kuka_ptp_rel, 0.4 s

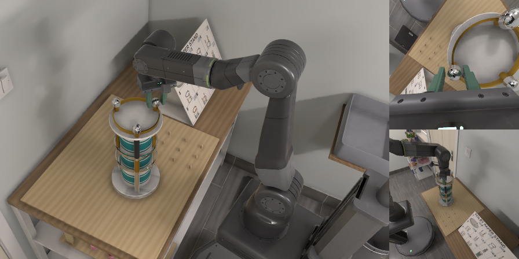R joints -6 23 81 0 76 39, 528 -16 1149, 0 0 -100, 55 84 0, 37. Torso joints 515. Base. Camera 39 702 2066, 27 -58 -76, -83 -54 11

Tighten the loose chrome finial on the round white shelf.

PTP_REL {A1 0.04, A2 -0.10, A3 0.11, A4 0.11, A5 0.02, A6 -30.81}
GRIP(0.0)
